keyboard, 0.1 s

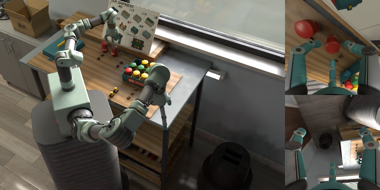R 47 1065 919, 0 100 0, -32 0 95, 142, tips 0 -82 147, 71 41 147, -71 41 147. L -234 1353 1822, 0 100 0, 83 0 56, 69, tips 0 43 147, 37 -21 147, -37 -21 146. Base. Camera 2340, -2 72 70, 100 2 0

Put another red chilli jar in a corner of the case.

L> s1
